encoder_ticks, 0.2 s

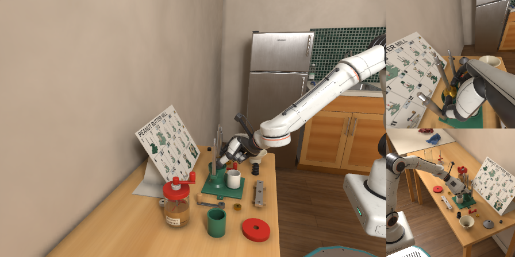R joints -24 18 112 -86 58 162, 706 92 118, 70 10 -71, 6 -99 -9, 21, tips 23 37 155, 24 95 157, 9 64 89, -14 61 79, -32 59 72. Torso joints 424. Base. Camera 545 945 568, 28 -90 -34, -96 -29 -1
1774,2256,3325,1073,2703,3894,21,23,37,155,24,95,157,9,64,89,-14,61,79,-32,59,72,424,0,0,2048

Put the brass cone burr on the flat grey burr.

1778,2258,3328,1072,2692,3897,6,24,50,150,26,85,152,9,63,90,-14,61,79,-31,59,73,424,0,0,2048
